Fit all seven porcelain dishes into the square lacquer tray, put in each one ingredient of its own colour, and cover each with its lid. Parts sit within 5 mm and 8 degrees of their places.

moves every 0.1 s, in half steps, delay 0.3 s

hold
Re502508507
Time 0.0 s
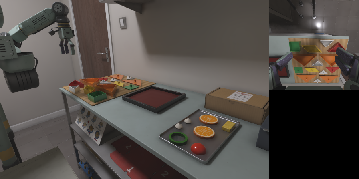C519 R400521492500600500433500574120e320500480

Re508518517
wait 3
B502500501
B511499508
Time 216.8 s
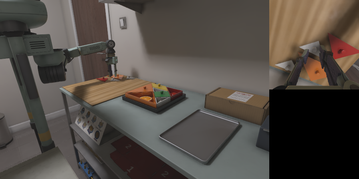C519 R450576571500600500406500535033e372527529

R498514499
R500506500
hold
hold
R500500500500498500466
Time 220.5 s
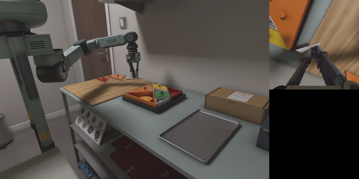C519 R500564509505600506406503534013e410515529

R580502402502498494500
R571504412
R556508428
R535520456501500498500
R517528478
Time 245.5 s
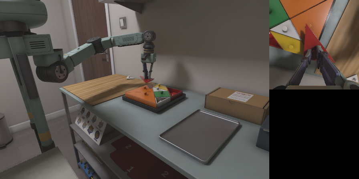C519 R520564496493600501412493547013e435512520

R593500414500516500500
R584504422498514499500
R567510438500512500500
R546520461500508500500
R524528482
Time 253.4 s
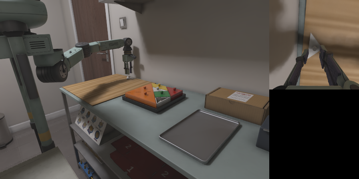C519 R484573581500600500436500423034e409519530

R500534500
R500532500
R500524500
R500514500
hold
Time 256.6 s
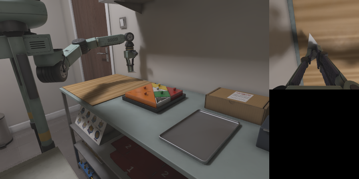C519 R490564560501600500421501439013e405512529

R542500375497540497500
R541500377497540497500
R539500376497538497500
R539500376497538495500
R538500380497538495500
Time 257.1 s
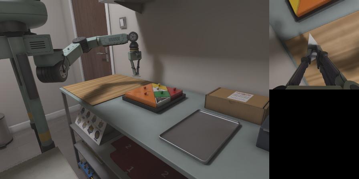C519 R500564527503600498405502469013e409511528

R539500376497538495500
R539500378499536496500
R539500376499538496500
R538500380499538496500
R538500380499538496500
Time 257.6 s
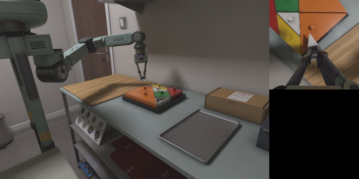C519 R511564495505600495400505504013e422511525

R541500377500538494500
R541500378500538494500
R538500382500536494500
R530504402499530496500
R525510420499524496500
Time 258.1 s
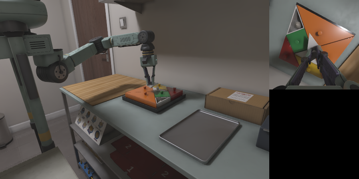C519 R521564463507600493408509537013e441511516

R517520453499514496500
R508528477501508498500
R502524492
R501514498
R499506502
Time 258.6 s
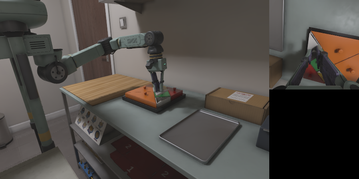C519 R528565440508599491420512558013e457513505

R499502502
hold
hold
hold
R500502500
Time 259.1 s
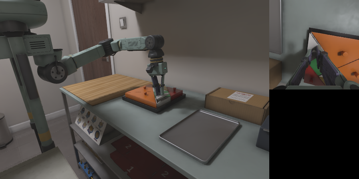C519 R529570438508599491421512560013e457515505

R501504498
R501508498
R501510498
R500512500
R500510500
R499506502
R498502501
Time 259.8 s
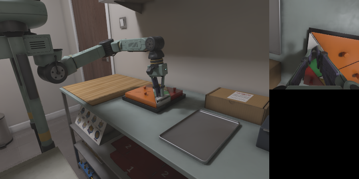C519 R529571438508599491421512560013e458516505

R497502503501500502500
R497502503
R500506500508500509500
R503508497513500512500
R504508495513500512500
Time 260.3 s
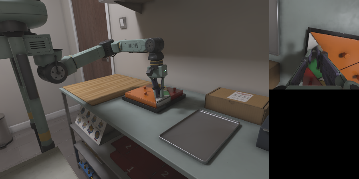C519 R529573439508599492421511560013e458516505

R503504497510500507500
R502502499505500504500
hold
hold
R500502500
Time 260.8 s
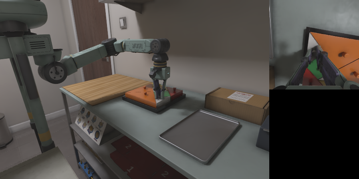C519 R529574438499600501421499561013e463515499

R500502500500500500513
hold
hold
hold
hold
hold
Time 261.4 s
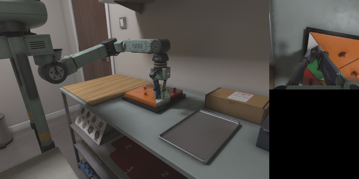C519 R529574438499600501421499561017e463515498

R500496500
R500486500500500500540
R500464500500500500540
R498444499500500500540
R484432499500500500540
R466428501500500500540
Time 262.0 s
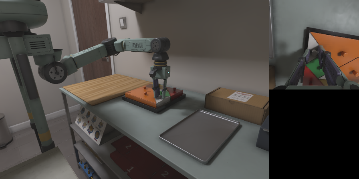C519 R529572438499600501421499561028e463514498

R445426503500500500540
R429428503500500500540
R420442502500500500540
R426458504500500500540
R449478502499500502538
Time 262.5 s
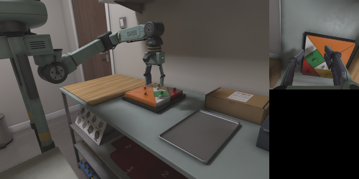C519 R521554438500600500421500561068e458505500

R470490502
R487500501
hold
hold
hold
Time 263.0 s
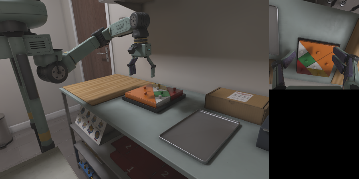C519 R507546439500600500421500561112e449500505

hold
hold
hold
hold
hold
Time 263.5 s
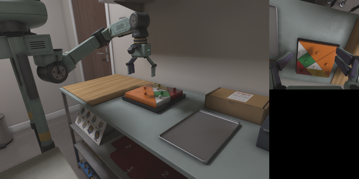C519 R507546439500600500421500561119e448500506

hold
hold
hold
hold
hold
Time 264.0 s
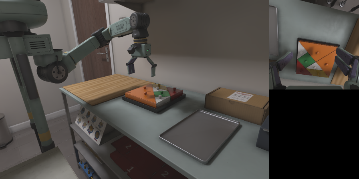C519 R507546439500600500421500561119e448500506

done
